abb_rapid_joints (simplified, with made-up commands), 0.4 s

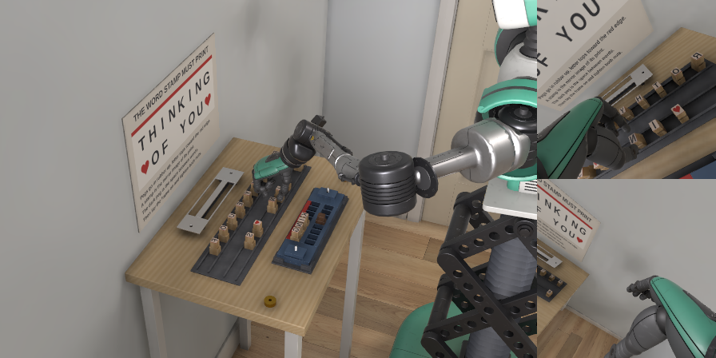R joints -2 138 40 109 118 -67 47, 441 -179 1278, 0 0 -100, 100 0 0, 96, tips 15 -12 123, 21 106 124, 4 106 125, -13 107 122, -28 104 102. L joints 96 55 -108 107 52 -56 67, 538 203 898, -4 0 -100, -100 -1 4, 11, tips 15 -28 125, 15 -65 125, 7 -44 74, -10 -40 66, -21 -39 60. Torso joints 279. Base. Camera 45 1426 1939, 30 -74 -60, -92 -38 0
T_ROB_R: MoveAbsJ [-1.7,138.2,40.1,109.3,118.2,-67.2,46.9], v10, fine, tool0;
T_ROB_R: g_MoveTo 96.0;
T_ROB_R: Set_thumb [15.0,-12.0,123.1];
T_ROB_R: Set_index [21.1,105.6,124.2];
T_ROB_R: Set_middle [4.0,106.3,125.3];
T_ROB_R: Set_ring [-12.5,106.7,121.6];
T_ROB_R: Set_little [-28.1,104.4,102.2];
T_ROB_L: MoveAbsJ [95.9,55.4,-107.9,106.8,51.9,-55.6,67.2], v10, fine, tool0;
T_ROB_L: g_MoveTo 11.1;
T_ROB_L: Set_thumb [15.2,-28.3,124.6];
T_ROB_L: Set_index [15.0,-64.7,125.0];
T_ROB_L: Set_middle [6.7,-44.0,74.5];
T_ROB_L: Set_ring [-9.6,-40.0,65.7];
T_ROB_L: Set_little [-21.4,-38.7,59.9];
Set_torso [278.8];
Set_base [0.0,0.0,0.0];

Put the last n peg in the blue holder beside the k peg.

T_ROB_L: MoveAbsJ [94.1,54.7,-108.2,105.9,49.9,-54.4,68.4], v40, fine, tool0;
T_ROB_L: g_MoveTo 11.2;
T_ROB_L: Set_thumb [15.3,-28.4,124.6];
T_ROB_L: Set_index [14.8,-64.9,125.0];
T_ROB_L: Set_middle [6.6,-44.0,73.7];
T_ROB_L: Set_ring [-9.6,-40.0,65.6];
T_ROB_L: Set_little [-21.2,-38.6,60.0];
Set_base [-0.2,0.0,0.0];
